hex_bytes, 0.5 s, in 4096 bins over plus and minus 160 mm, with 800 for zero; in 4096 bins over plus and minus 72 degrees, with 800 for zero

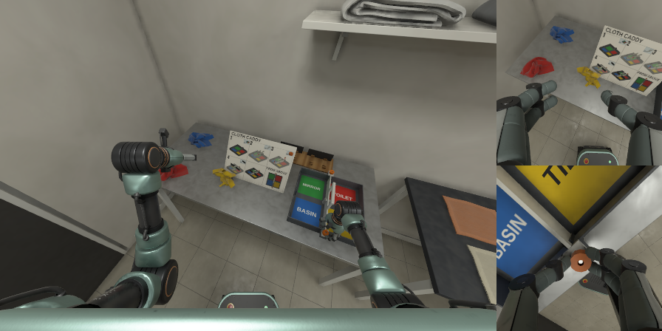R 380 822 290, 1 100 0, 44 0 -90, 19, tips 0 -19 145, 12 16 146, -12 19 147. L -239 428 413, 0 72 69, 100 0 0, 59, tips 0 39 146, 12 -38 147, -12 -38 147. Base. Head 0 49. Camera 1700, 0 75 66, 100 0 0

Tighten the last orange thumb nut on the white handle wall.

800800800800800800B5D800799806800897807800862807800800800800800800861800800800800800800800800800800800800800800
